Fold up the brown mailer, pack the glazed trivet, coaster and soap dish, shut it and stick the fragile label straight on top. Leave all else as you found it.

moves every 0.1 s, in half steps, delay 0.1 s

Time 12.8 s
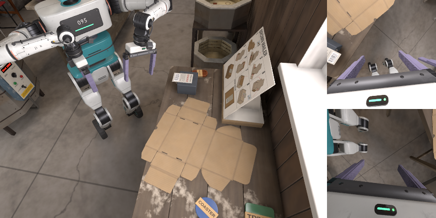C552 R391669425500600500556500417128e324604397 L454664426479597485420474446128e489614510

B521498427
B520499430
B518499437
B515499445
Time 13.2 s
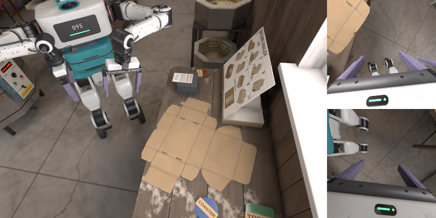C552 R375669414500600500537500407128e303604401 L436664400476597491410475464128e489614475

B512499456
B509500468
L503500503 B505500482
B503500494
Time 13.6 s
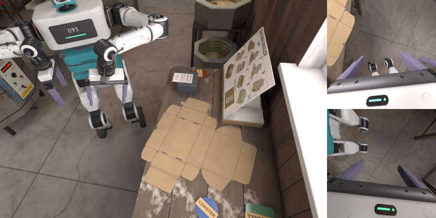C552 R364669409500600500525500403128e290604406 L424664388475597494406475475128e484614453

R501500502 B509500502
B520500505
B532500507
R502502496 B543500509
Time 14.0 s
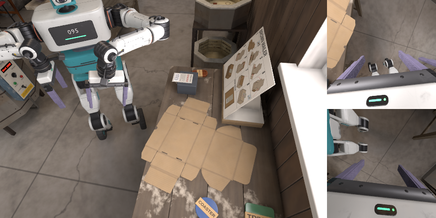C552 R366669404500600499526499403128e291604402 L426664383475597493407474475128e486614448

B552501510
B558501512
B562501513
B564501514
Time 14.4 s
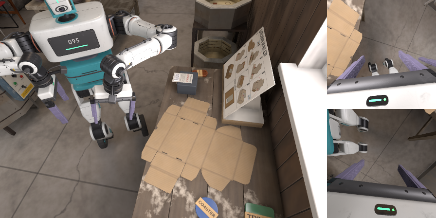C552 R376669381500600500529500404128e300604379 L437664363476597492408474472128e493614431

L500500500 B564501513
B562501513
B558500512
B551500511
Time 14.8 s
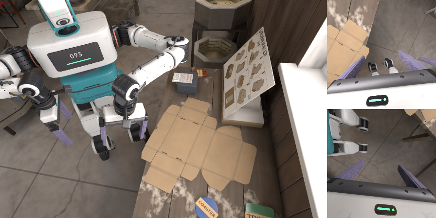C552 R389669354500600500533500406128e313604349 L450664339476597491409474468128e504614410

B542500509
B532501507
B521500505
B510500502
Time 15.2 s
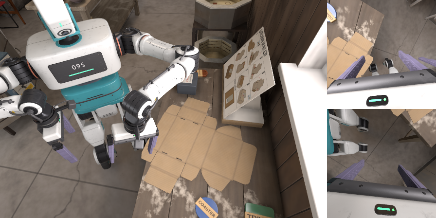C552 R398669338500600500535500406128e323604329 L459664324476597491410474466128e512614395

B502500505
B499500514
B499500526
L503500500 B499500538
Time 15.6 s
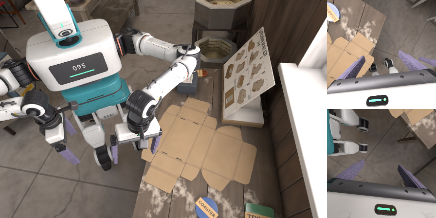C552 R401669338500600500538500408128e326604325 L462664325476597490411474463128e513614395

L503500500 B500500549
R501500502 B500500558
R503500500 L501500502 B500500565
L501500502 B499500570
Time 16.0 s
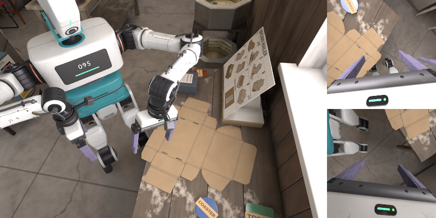C552 R416669340500600500552500415128e342604317 L479664338478597486418474450128e517614413

L501500502 B499500574
B499500577
B499500577
B499500575
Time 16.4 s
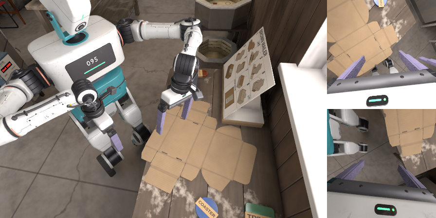C552 R436669348500600500570500429128e369604309 L498664360482597482431474432128e519614442

B499500571
B499500566
B500500559
B500500550
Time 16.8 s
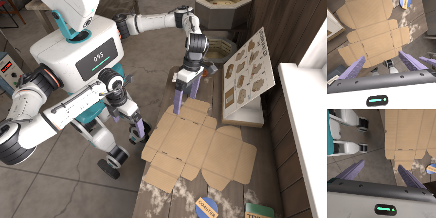C552 R453669359500600500584500445128e396604307 L511664384486597478447474419128e514614469

L499500498 B500500540
R499500498 B499500529
L499500498 B499500517
R499500498 L499500496
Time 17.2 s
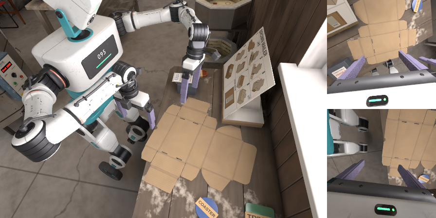C552 R460669367500600500589500455128e412604308 L515664398488597477456474414128e508614485

hold
hold
L501500502
hold
